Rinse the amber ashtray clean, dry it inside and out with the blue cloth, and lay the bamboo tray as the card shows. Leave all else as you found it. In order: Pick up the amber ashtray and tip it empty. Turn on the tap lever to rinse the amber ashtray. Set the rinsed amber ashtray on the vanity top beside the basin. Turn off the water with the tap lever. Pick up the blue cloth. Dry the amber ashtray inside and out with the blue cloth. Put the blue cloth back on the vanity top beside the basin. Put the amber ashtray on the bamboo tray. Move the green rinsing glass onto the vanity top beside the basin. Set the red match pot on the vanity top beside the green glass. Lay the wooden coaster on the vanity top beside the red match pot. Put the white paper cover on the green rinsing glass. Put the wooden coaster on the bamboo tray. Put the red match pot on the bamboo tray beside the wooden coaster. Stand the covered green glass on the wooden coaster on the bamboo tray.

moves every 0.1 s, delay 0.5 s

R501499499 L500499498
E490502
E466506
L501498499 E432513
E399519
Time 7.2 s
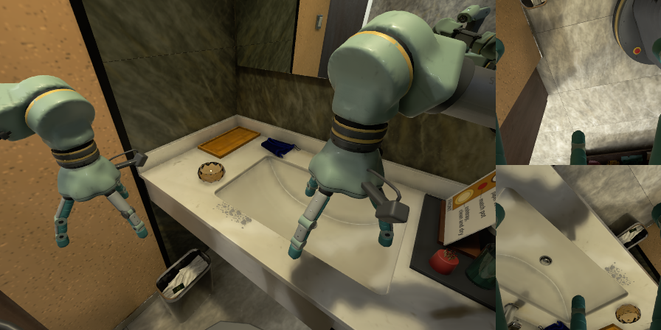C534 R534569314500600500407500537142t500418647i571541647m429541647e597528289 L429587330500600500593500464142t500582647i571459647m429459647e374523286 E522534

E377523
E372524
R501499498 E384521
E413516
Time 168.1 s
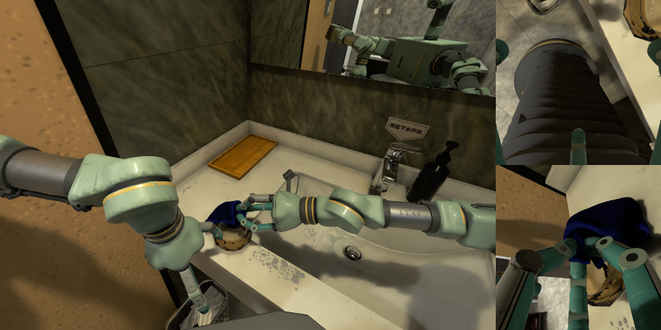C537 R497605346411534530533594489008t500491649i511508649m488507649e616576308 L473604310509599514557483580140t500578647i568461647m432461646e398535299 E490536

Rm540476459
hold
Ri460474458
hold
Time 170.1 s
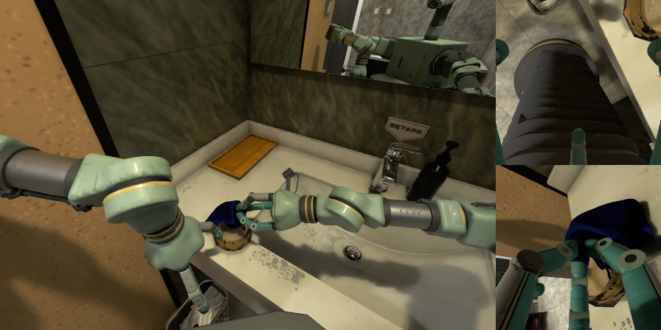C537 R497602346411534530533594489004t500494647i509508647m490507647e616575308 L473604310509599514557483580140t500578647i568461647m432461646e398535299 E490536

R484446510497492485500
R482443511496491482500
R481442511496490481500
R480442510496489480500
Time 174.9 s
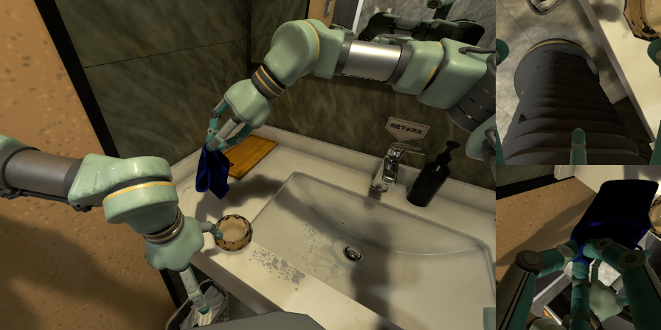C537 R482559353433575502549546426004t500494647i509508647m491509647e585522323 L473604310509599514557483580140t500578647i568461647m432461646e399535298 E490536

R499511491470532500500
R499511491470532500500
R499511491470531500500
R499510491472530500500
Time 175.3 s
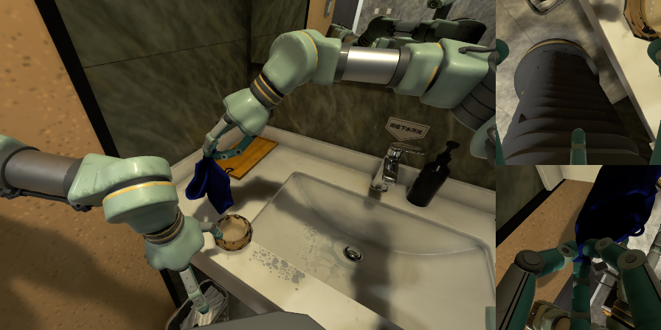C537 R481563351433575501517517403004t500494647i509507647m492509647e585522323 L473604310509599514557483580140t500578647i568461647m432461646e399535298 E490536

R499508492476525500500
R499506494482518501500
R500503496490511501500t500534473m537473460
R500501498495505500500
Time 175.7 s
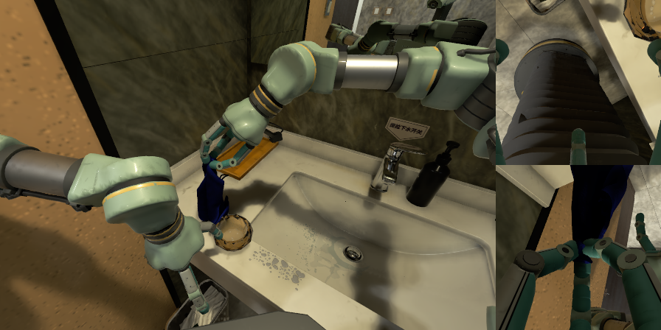C537 R481567348433575499482483403004t500494647i509507647m492510647e585521322 L473604310509599514557483580140t500578647i568461647m432461646e399535298 E490536

hold
hold
R500498499500500500500
hold
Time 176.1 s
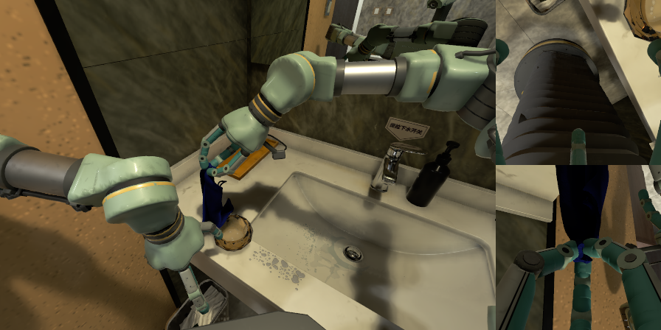C537 R481569346433574498461463416003t500495647i509507647m493510647e586521322 L473604310509599514557483580140t500578647i568461647m432461646e399535299 E490536

hold
hold
R500498498
hold
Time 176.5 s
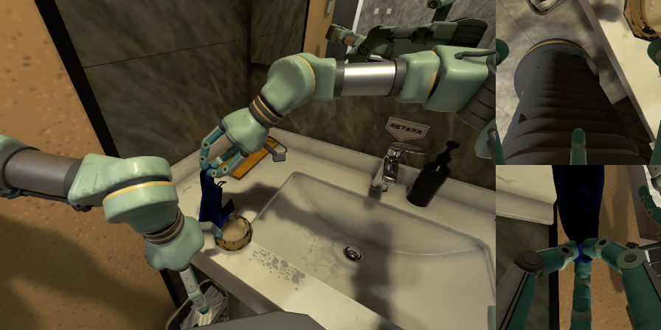C537 R481570346433574498459461417003t500495647i509507647m493510647e586521322 L473604310509599514557483580140t500578647i568461647m432461646e399535298 E490536

hold
hold
R502505498
R505513498
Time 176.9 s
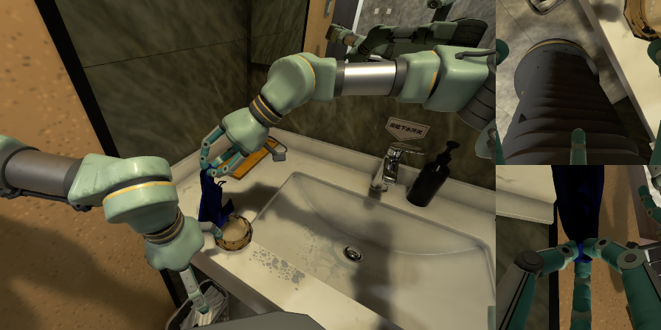C537 R481569346433574498460461417003t500495647i509507647m493510647e586521322 L473604310509599514557483580140t500578647i568461647m432461646e399535298 E490536

R509527497
R512538496e510518503
R516545495500500501500e515523502
R519547493501500503500e518527501
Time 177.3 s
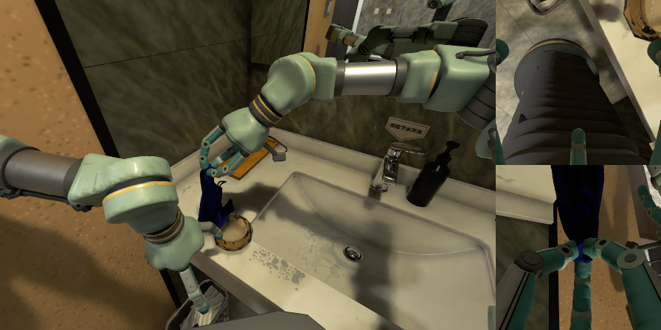C537 R481570346433574498460461417003t500495647i509507647m493510647e586521322 L473604310509599514557483580140t500578647i568461647m432461646e399535298 E490536

R524544492502499505500
R527540491503498507500
R531537491504498509500
R532535490504498510500
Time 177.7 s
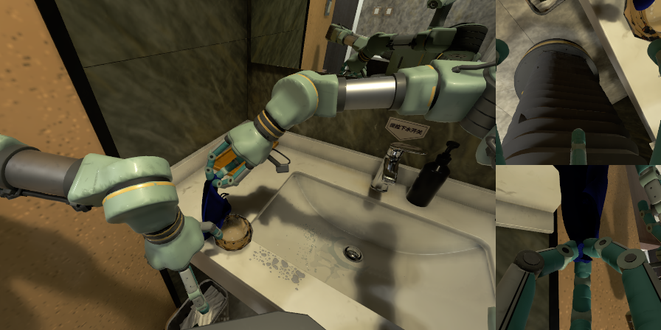C537 R484580345433574498460461417003t500495647i509507647m493510647e589526323 L473604310509599514557483580140t500578647i568461647m432461646e399535298 E490536

R532532491504498510500
R530527491503498508500
R527520493
R523514495
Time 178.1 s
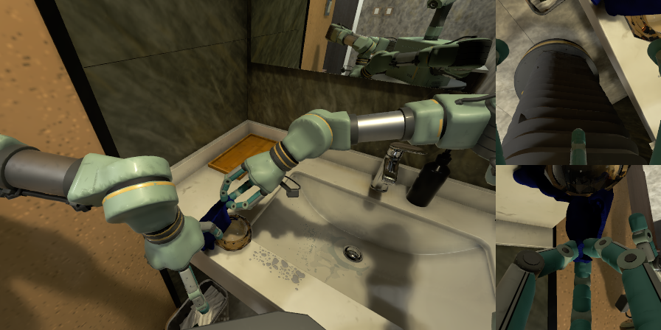C537 R492594343428569499464461415003t500495647i509507647m493510647e599536321 L473604310509599514557483580140t500578647i568461647m432461646e399535298 E490536

R518508496500500501500
R512504497
R507501498
R503500498
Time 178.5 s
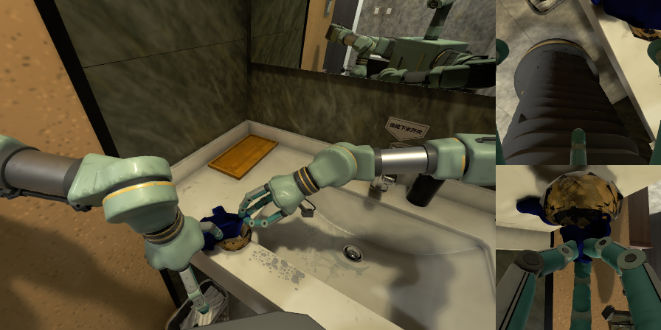C537 R502604341422562500469461413003t500495647i509507647m493510647e611549315 L473604310509599514557483580140t500578647i568461647m432461646e398535298 E490536

hold
hold
hold
hold
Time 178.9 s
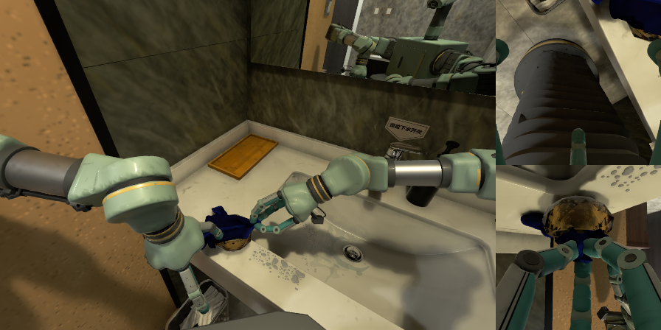C537 R507606340421561500470461413003t500495647i509507647m493510647e615552312 L473604310509599514557483580140t500578647i568461647m432461646e398535299 E490536

hold
hold
R498499499
hold
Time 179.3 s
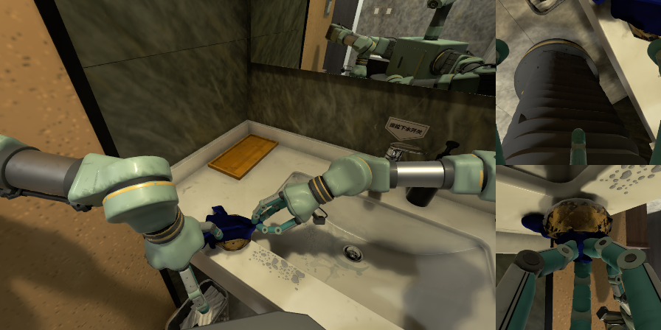C537 R508606340421561500470460413003t500495647i509507647m493510647e615552311 L473604310509599514557483580140t500578647i568461647m432461646e398535299 E490536

hold
hold
hold
L501499504500500499500
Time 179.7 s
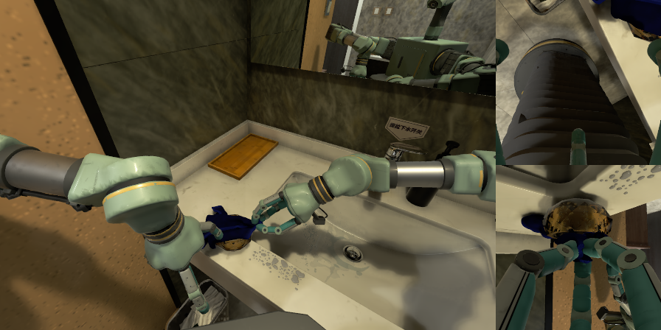C537 R508607340421561500470460413003t500495647i509507647m493510647e615552311 L473604310509599514557483580140t500578647i568461647m432461646e398535299 E490536

L502500510
L504501520
L506503527
L507507531
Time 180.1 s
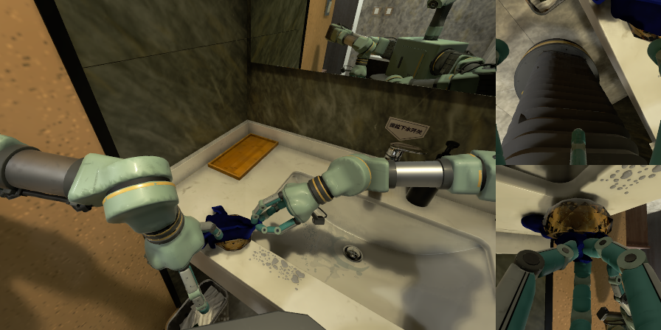C537 R507607340421561500470460413003t500495647i509507647m493510647e615552311 L473604310509599514557483580140t500578647i568461647m432461646e398535299 E490536

L508512530
R498499499 L507517521
R496499499 L505522512
R493501499 L504523504
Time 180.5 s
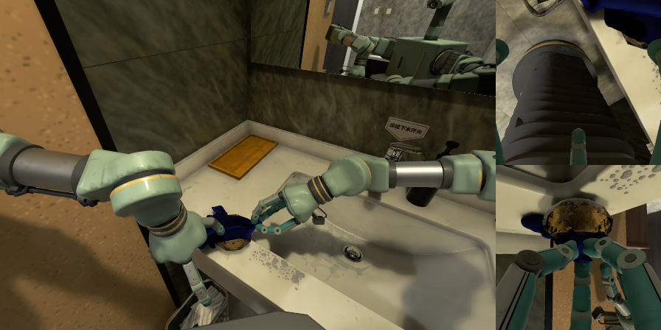C537 R507607340421562500470460413003t500495647i509507647m493510647e615552312 L474605315510598514557483580140t500578647i568461647m432461646e399536299 E490536

R491502500 L503522501
R490503501 L503519500
R489503501 L503517499
R489504501 L503514499
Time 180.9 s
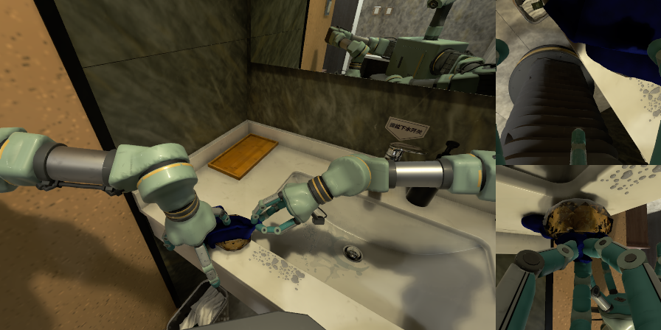C537 R507607340421561500470460413003t500495647i509507647m493510647e615552312 L476610323510599514557483580140t500578647i568461647m432461646e403540302 E490536

R490504501 L502513499
R493504500 L502510500
R495504499 L501507499
R497503499 Lt500500499
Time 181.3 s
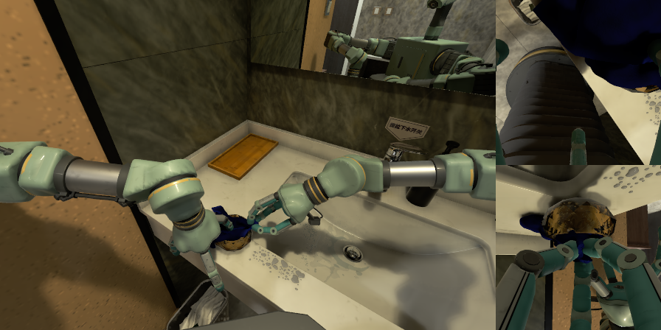C537 R504608341421561499470460413003t500495647i509507647m493510647e612552314 L478617324510598514557483580140t500578647i568461647m432461646e404544304 E490536

R498502499 L500501499
hold
hold
hold
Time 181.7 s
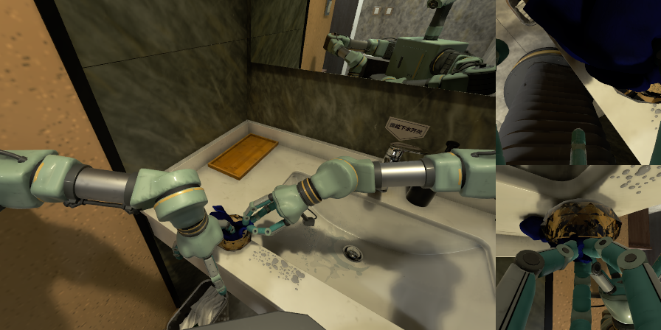C537 R502610341421561499470460413003t500495647i509507647m493510647e610552316 L479621324510598514557483580140t500578647i568461647m432461646e405547305 E490536

hold
Lt500499501
L499501499500501500500
L499502499
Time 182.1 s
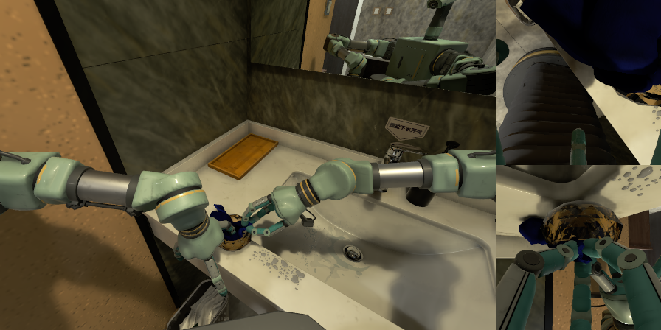C537 R501610342421561500470461413003t500495647i509507647m493510647e610553316 L479621324510598514557482580141t500578646i568461647m432461646e405548305 E490536

L499503499
L499501499
L497500501
L496500503
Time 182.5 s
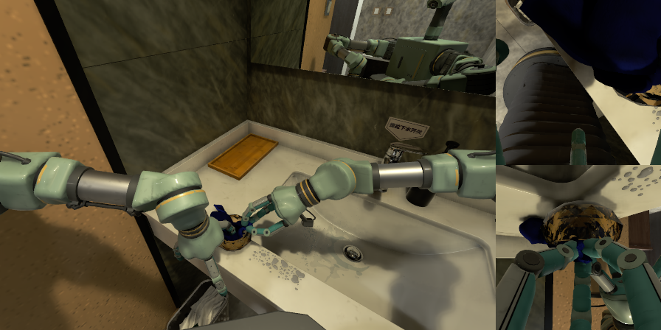C537 R501610342421561500470461413003t500495647i509507647m493510647e610553316 L479621324510598514557482580140t500578646i568461647m432461646e405548305 E490536

L497500506
L499500507
L503500506
L507500503
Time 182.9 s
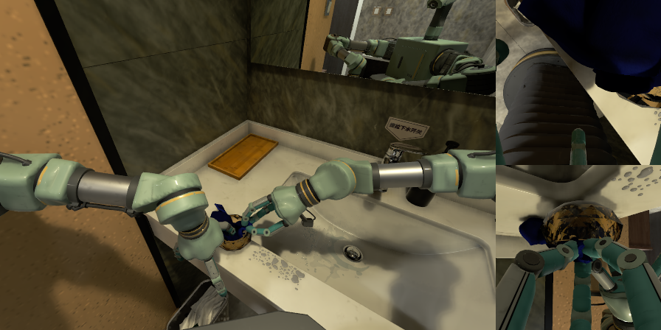C537 R501610342421561500470461413003t500495647i509507647m493510647e610553316 L479622324511598515558482580141t500578647i568461647m432461646e405548305 E490536

L509500498
L509500495t500498500
R499500498 L507500491
L504500489
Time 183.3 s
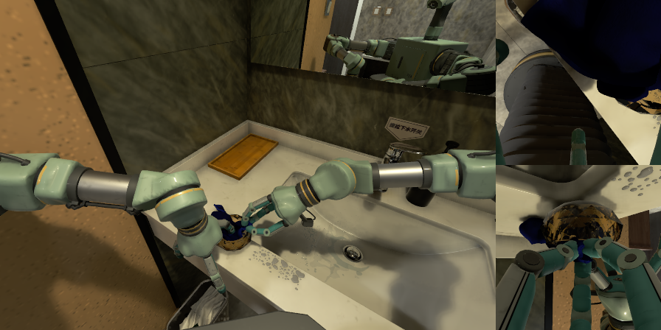C537 R501610342421561500470461413003t500495647i509507647m493510647e610553316 L478622327510598515558482580141t500578647i568461647m432461646e405548305 E490536

L500501488t500499501
L497501488
L493502490
L490502492
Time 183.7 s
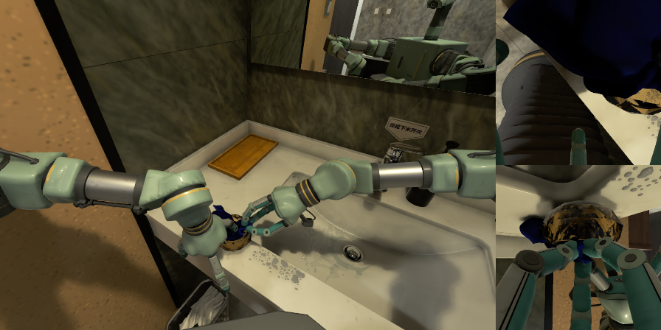C537 R501610342421561500470460413003t500495647i509507647m493510647e610553316 L481622326511598515558482580140t500578646i568461647m432461646e407548306 E490536

L488502496t500496501
L487502500t500495502
L487502504t500494502
L488502507t500493502
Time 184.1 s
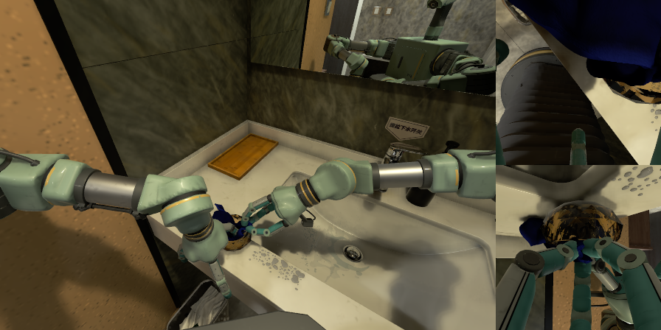C537 R501610342421561500470460413003t500495647i509507647m493510647e610553316 L481622323511598515557482580142t500580646i568461647m432461646e407549306 E490536

L491502510
L494501512t500493502
L499501513t500493502
L503501513
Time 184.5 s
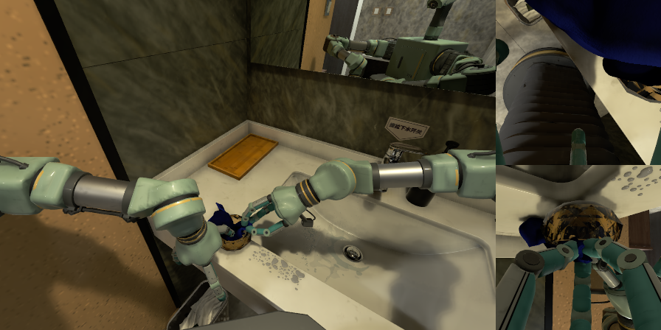C537 R501610342421561500470461413003t500495647i509507647m493510647e610553316 L477623323511598515558481579142t500581646i568461647m432461646e403549304 E490536

L508500511
L511500508
L514500504498499501500t500498501
L515500499
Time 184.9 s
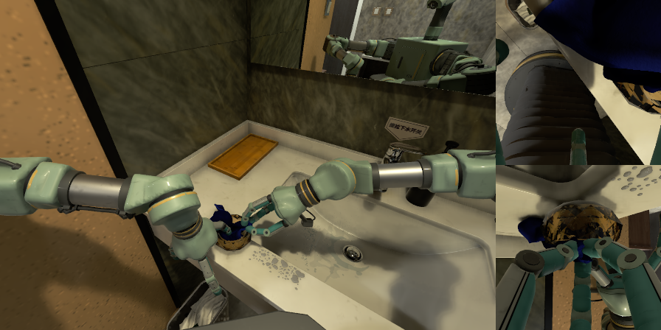C536 R501610342421561500470461413003t500495647i509507647m493510647e610553316 L476623326511598515558481579140t500578647i568461647m432461646e402549304 E490536

L515500493t500501500
L513501489t500502500
L510501485
L506501483t500502500
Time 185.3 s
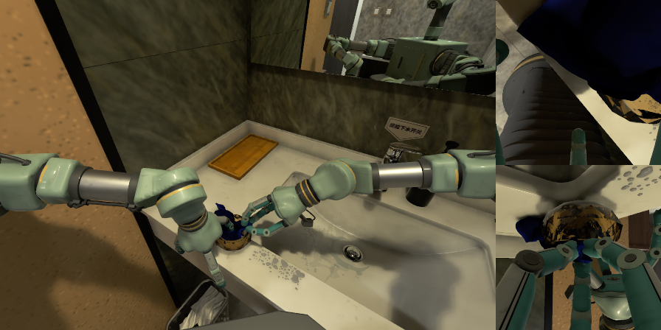C537 R501610342421561500470461413003t500495647i509507647m493510647e610553316 L479622329511598515558481579137t500574648i568461647m432461646e405549305 E490536

L501502482t500502499
L497502482
L492503483
L488502486
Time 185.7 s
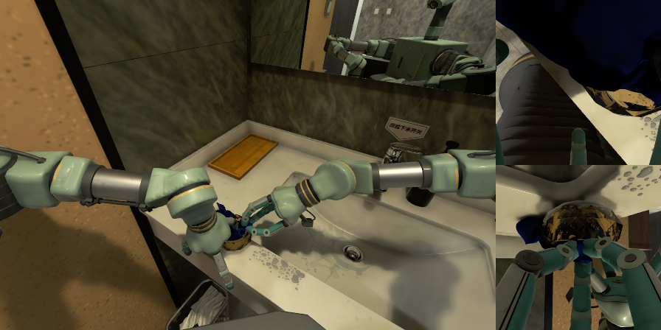C537 R501610342421561500470460413003t500495647i509507647m493510647e610553316 L483622327511598515557482580139t500576648i568461647m432461646e409549307 E490536

L485503490
L483503495t500495502
L482503500t500493502
L483502504t500492503
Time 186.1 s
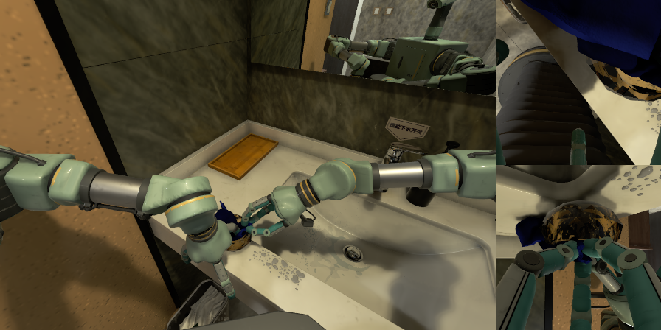C537 R501610341421561500470460413003t500495647i509507647m493510647e610553316 L483623322511598515557482580142t500581645i568461647m432461646e408549307 E490536

L485502508t500490503
L488502512t500489504
L492501515t500489504
L496501516t500489504
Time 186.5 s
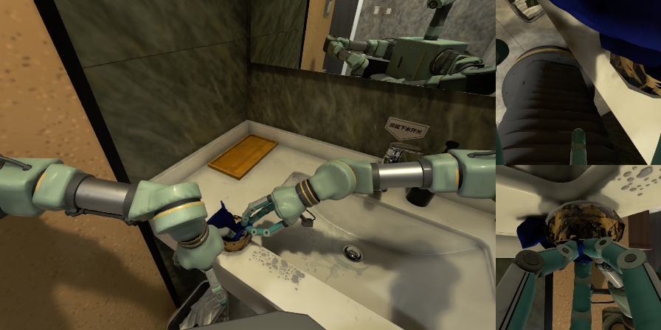C537 R501610342421561500470460413003t500495647i509507647m493510647e610553316 L478623321511598515557481580142t500583645i568461647m432461646e403549304 E490536

L500501516t500490503
L505501514
L509501512t500493502
L512501509
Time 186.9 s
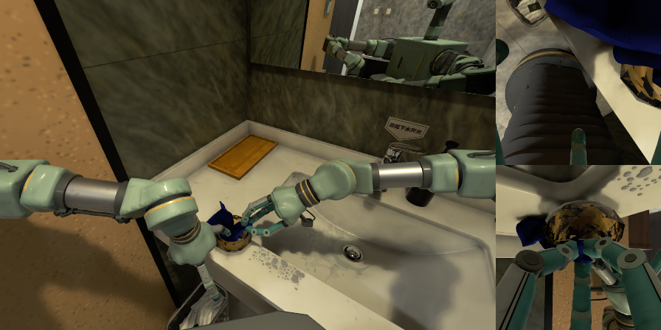C536 R501610342421561500470461413003t500495647i509507647m493510647e610553316 L475623324512598515558481579142t500580646i568461647m432461646e401549303 E490536

L515501504t500498501
L515501499t500501500
L512501497t500503500
Lt500504499
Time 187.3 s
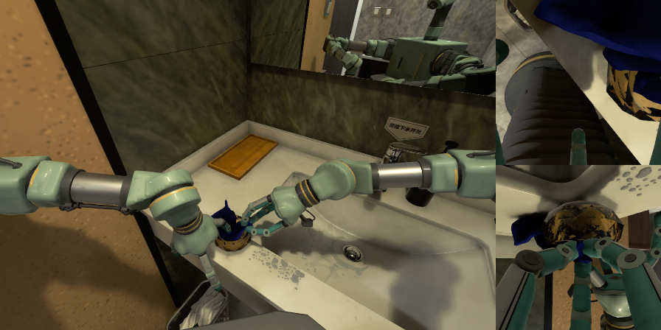C536 R501610342421561500470461413003t500495647i509507647m493510647e610553317 L476622329512598516559481579137t500573648i568461647m432461646e403549304 E490536

Lt500505499
Lt500506498
Lt500506498
Lt500507498
